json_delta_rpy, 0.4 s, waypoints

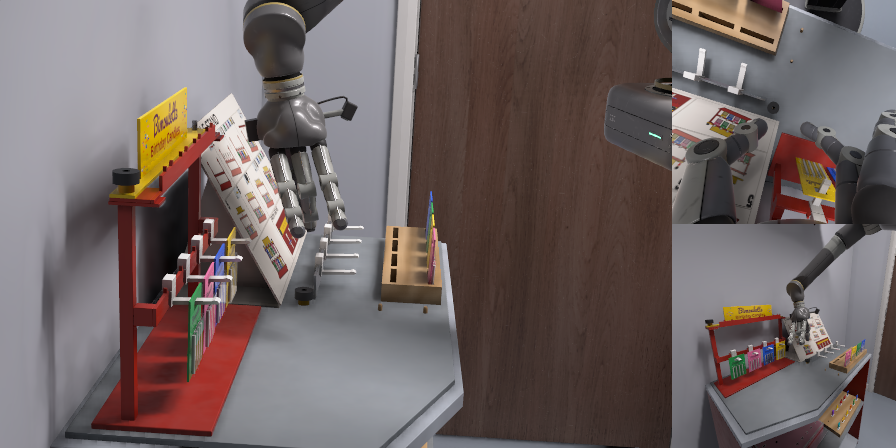R 553 -223 165, -19 0 -98, -4 100 1, 44, tips 0 -35 176, 30 123 159, 0 33 178, -30 125 157. Base. Camera 775 1270 564, -17 -95 -27, -99 17 4

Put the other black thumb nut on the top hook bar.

{"arm": {"position": {"x": -7.6, "y": -22.6, "z": -62.0}, "rotation": {"roll": -0.4, "pitch": 0.1, "yaw": -0.2}, "thumb": {"thumb_x": 0.0, "thumb_y": 0.7, "thumb_z": -0.1}, "index": {"index_x": 0.0, "index_y": 2.8, "index_z": -2.7}, "middle": {"middle_x": 0.0, "middle_y": 0.6, "middle_z": -0.1}, "ring": {"ring_x": 0.0, "ring_y": 0.6, "ring_z": -0.5}}, "base": {"forward": -0.2, "left": 0.0, "turn_left": 0.0}}
